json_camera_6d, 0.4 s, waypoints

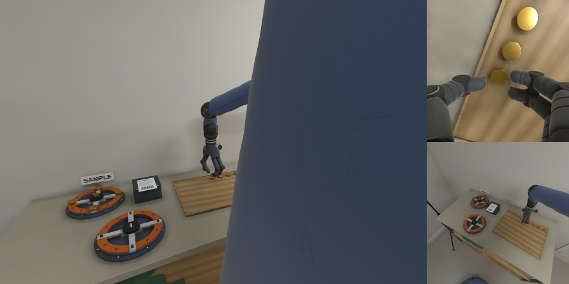R -13 180 1077, 1 97 26, 66 19 -72, 34, tips 0 -29 159, 15 28 160, -15 27 160. Base. Camera 491, -1 -97 -26
{"arm": {"position": [-0.013, 0.180, 1.077], "rotation": [0.748, -0.180, 0.638, 0.663, 0.186, -0.725], "gripper": 0.034, "thumb": [0.000, -0.029, 0.159], "index": [0.015, 0.028, 0.160], "middle": [-0.015, 0.027, 0.160]}, "base": [0.000, 0.000, 0.000]}

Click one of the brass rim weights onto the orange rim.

{"arm": {"position": [-0.012, 0.203, 1.084], "rotation": [0.748, -0.180, 0.638, 0.663, 0.186, -0.725], "gripper": 0.035, "thumb": [0.000, -0.030, 0.158], "index": [0.015, 0.028, 0.161], "middle": [-0.015, 0.028, 0.161]}, "base": [0.000, 0.000, 0.000]}
